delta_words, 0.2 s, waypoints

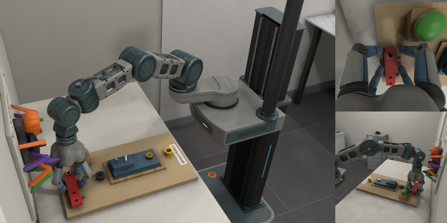R -285 897 813, -5 100 -5, 93 3 -36, 64, tips 0 -42 158, 41 0 158, 0 41 158, -41 0 158. Base. Camera 939, 2 60 80, 100 -3 0

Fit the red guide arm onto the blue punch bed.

R left 1 up 1 away 1 tipaway 0 close 8t500505500i495500500m500495500r505500500
